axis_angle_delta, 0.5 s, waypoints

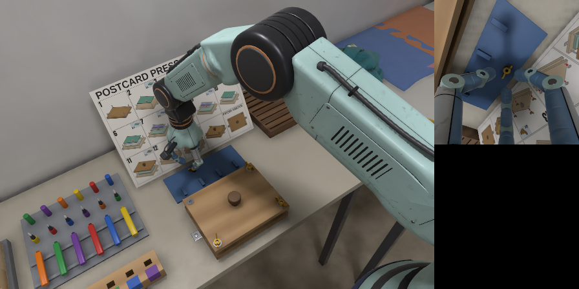R 586 210 845, -1 0 -100, 99 16 -1, 31, tips 0 -27 146, 19 11 146, -19 10 146. Base. Camera 0 334 1559, 63 -22 -75, -42 -90 -8

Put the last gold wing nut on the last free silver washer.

position: 0.0 0.0 -0.9; rotation: 0.00 -0.20 -0.98 2.5; gripper: 2.9; thumb: 0.0 0.5 0.0; index: 0.1 0.0 0.0; middle: -0.2 0.1 0.1
base: 0.0 0.0 0.0
